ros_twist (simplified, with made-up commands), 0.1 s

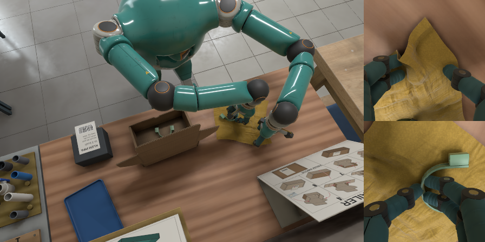R 472 154 803, -2 -5 -100, -94 -35 4, 0, tips 0 -10 146, 12 8 145, -12 5 145. L 574 215 796, -1 0 -100, 63 -77 -1, 48, tips 0 33 145, 12 -31 146, -12 -33 146. Base. Camera 715 -179 1646, -33 13 -93, 33 94 1

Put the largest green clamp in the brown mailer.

right_twist: {linear: {x: -0.204, y: -0.041, z: -0.003}, angular: {x: 0.00, y: 0.00, z: 0.00}}
right_gripper: {position: 0.000}
right_thumb: {thumb_x: 0.000, thumb_y: 0.000, thumb_z: 0.000}
right_index: {index_x: 0.000, index_y: 0.000, index_z: 0.000}
right_middle: {middle_x: 0.000, middle_y: 0.000, middle_z: 0.000}
left_twist: {linear: {x: 0.000, y: 0.000, z: 0.000}, angular: {x: 0.00, y: 0.00, z: 0.00}}
left_gripper: {position: 0.050}
left_thumb: {thumb_x: 0.000, thumb_y: 0.000, thumb_z: 0.000}
left_index: {index_x: 0.000, index_y: 0.000, index_z: 0.000}
left_middle: {middle_x: 0.000, middle_y: 0.000, middle_z: 0.000}
cmd_vel: {linear: {x: 0.000, y: 0.000}, angular: {z: 0.00}}
